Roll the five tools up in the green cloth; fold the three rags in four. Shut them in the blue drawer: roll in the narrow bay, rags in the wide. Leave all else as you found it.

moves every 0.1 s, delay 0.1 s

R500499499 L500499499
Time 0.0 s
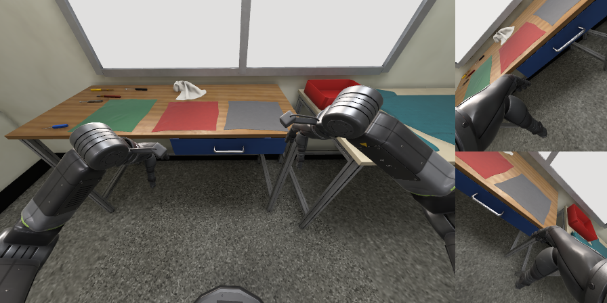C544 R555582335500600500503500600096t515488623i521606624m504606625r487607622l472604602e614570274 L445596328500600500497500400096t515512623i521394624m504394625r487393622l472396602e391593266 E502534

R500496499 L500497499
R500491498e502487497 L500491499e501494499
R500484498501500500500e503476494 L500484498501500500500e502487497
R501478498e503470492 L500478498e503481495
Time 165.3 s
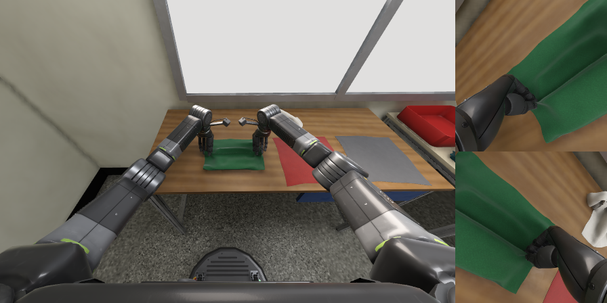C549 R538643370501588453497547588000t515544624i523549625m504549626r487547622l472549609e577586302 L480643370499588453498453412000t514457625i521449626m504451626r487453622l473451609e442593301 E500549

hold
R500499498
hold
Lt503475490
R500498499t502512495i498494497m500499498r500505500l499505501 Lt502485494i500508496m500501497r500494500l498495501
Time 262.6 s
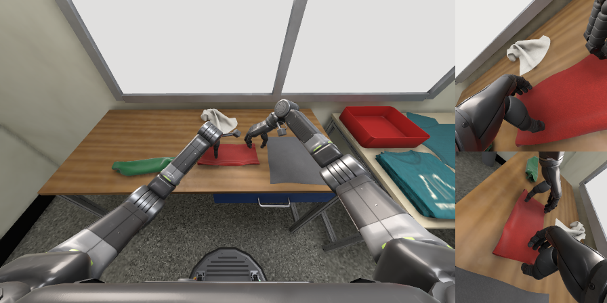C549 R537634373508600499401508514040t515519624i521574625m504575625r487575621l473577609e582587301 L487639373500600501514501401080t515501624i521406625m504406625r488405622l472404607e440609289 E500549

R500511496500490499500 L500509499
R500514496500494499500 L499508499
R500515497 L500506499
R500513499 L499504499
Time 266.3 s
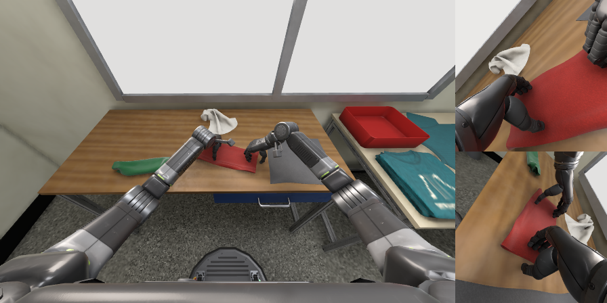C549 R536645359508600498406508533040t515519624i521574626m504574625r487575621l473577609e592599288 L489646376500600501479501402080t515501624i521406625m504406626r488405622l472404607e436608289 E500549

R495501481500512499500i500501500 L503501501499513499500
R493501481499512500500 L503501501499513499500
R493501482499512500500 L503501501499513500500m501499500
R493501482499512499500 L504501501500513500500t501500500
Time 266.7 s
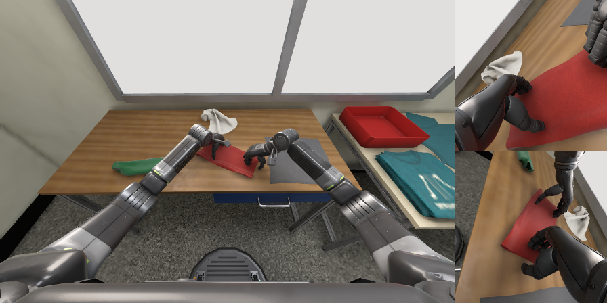C549 R533645351507600496414508551040t515519624i521574626m504574625r487575621l473577609e597604280 L490646377500600501460501408080t515501624i521406625m503406625r488405622l472404607e434606291 E500549

R492501482500512499500 L504501501500513500500
R491501483500513500500i500501499 L504500500499512500500
R490501483499513500500 L505500500499512500500
R490501483499512499500 L506501500500513500500
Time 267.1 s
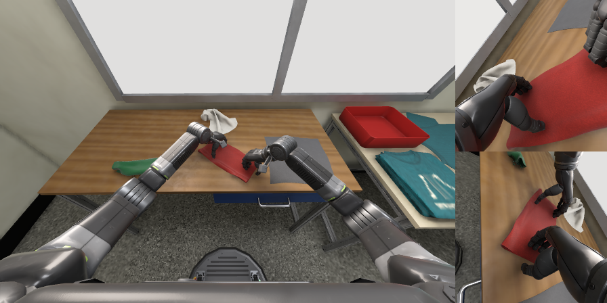C549 R530645345506600495424508564040t515519624i521575625m504574625r487575621l473577609e598606277 L492646377500600501446501416080t516501624i521406625m504405625r488405622l472404607e434604293 E500549

R490501484500512499500 L505501500500513500500t499500500
R489501484500513500500i501500501 L505500499499513500500
R488501485499513500500 L506501499499513500500
R487501485499513500500 L506501499500513500500
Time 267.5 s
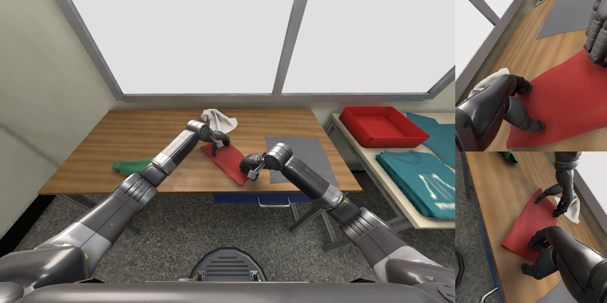C549 R525645338505600494439508579040t515519624i521574625m504574625r487575621l473577609e595611272 L494646378500600501429501429080t515501624i521406625m504406625r488405622l472404607e436601296 E500549

R487501485499513499500 L506500498500512500500
R487501486499513499500 L506500498499512500500
R486501487499512499500 L506501498499513500500m500499501
R486501487500512500500 L506501498500513500500
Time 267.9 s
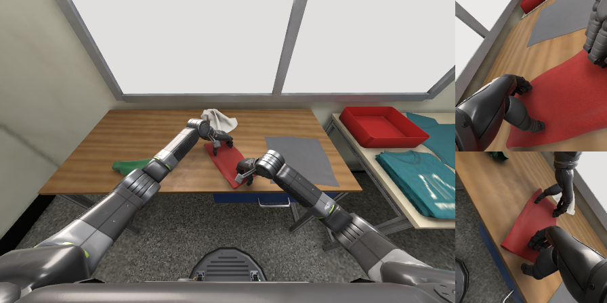C549 R521645334504600493453508588040t515519624i521574625m504574625r487575621l473577609e591615270 L497646378500600501419501441080t515501624i521406625m504405625r488405622l472404607e437599297 E500549

R486501488500513500500 L506500498500513500500
R485501489499513500500 L507500497499513500500
R485501490499513499500i500500501m501501501 L507501497499512500500t500499500
R485501490499513499500 L507501497500512500500
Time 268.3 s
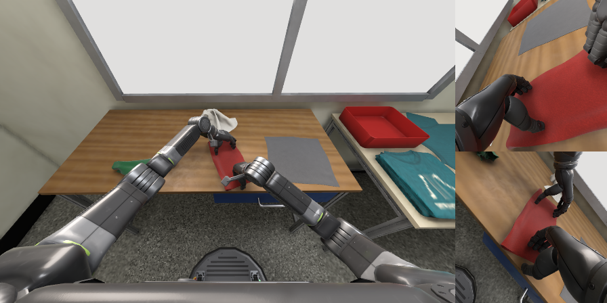C549 R514645329502600492472508596040t515519624i521574626m504574625r487575621l473577609e582620268 L500646377501600501409501459080t515501624i521406625m504406626r488405622l472404607e442595301 E500549

R485501490500513500500 L507501496500513501500
R485501491500513500500i500501500 L507500496499513501500
R486501493499511499500 L507500496499512501500
R488501495499510499500m499500500 L505500496500510500500m501500500
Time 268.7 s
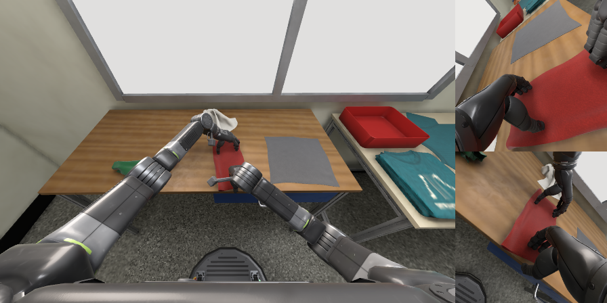C549 R508645326501600492490508599041t515519624i521575626m505575626r487575621l473577609e573623267 L503646376501600500403501476080t515500624i521406625m504405626r488405622l472404607e448590303 E500549

R490501495499508500500i500500499 L504501496500508500500
R492501495499506500500 L503500497500506501500
R495501497 Lt500501500
R497501498500501500500 L501500498t500501500
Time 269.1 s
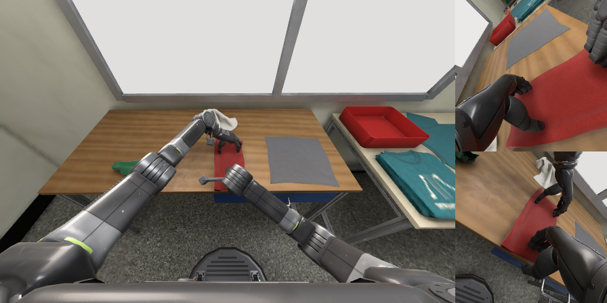C549 R505645325500600491499509600040t515519624i521575625m504574625r487575621l473577609e569624267 L504646375501600501401501485080t515501624i521406625m504406625r488405622l472404607e450589304 E500549

Lt501500500m500499500
R500500498m500501500 Lt500499500
hold
L500498499
Ri500500501 L500493499
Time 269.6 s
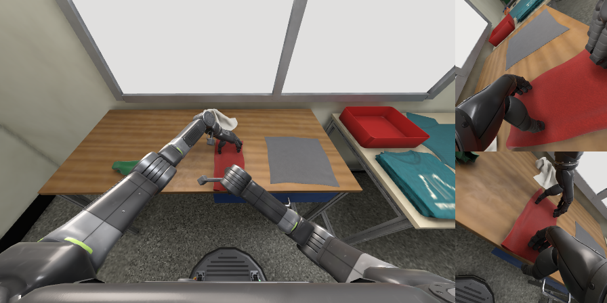C549 R505645325500600492499508600040t515519624i521575625m504575625r487575621l473577609e568624267 L504646375501600501401501485080t515501624i521406625m504406625r488405622l472404607e451588304 E500549

L499486499
Rm501500500 L499479499
R500501498501500500500 L495478497500498500500m500501500
R500501498502500500500 L488479495499493500500
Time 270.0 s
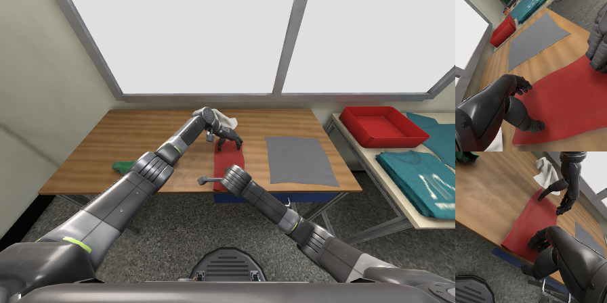C549 R505645325500600492499508600040t515519624i521575626m504575625r487575621l473577609e568624266 L504640375501600501401501485080t515500624i521406625m504405625r488405622l472404607e449588304 E500549

R500502496505500500500 L481484493499488500500
R500503495507500500500m499500500 L477489491500486500500
R500503494510500500500i500499500 L475492490500485500500
R500504493512501500500 L475493490500484500500
